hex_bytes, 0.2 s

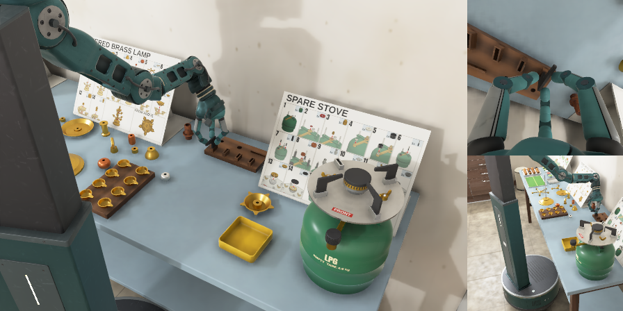R -72 860 1221, 0 100 0, -85 0 52, 26, tips 0 -22 153, 18 11 152, -18 10 152. Base. Camera 928, 0 61 80, 100 0 0

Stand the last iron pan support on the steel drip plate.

800800800800800800E048008407FF7CB7E27FE8397E97FE800800800
